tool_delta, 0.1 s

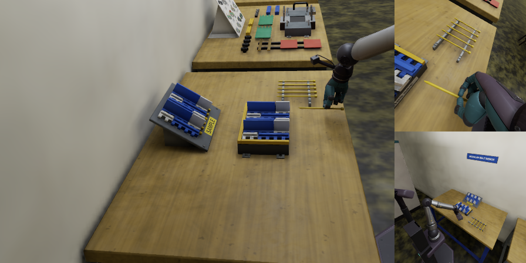R 413 724 1530, -27 93 -26, 17 31 93, 0, tips 17 36 106, 20 52 108, 6 44 67, -10 41 60, -21 40 55. Base. Camera 766, -3 45 89, 100 8 0

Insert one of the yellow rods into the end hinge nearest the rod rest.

R499486506504500501500t501502500i500497499m500500500r500500500l500500500
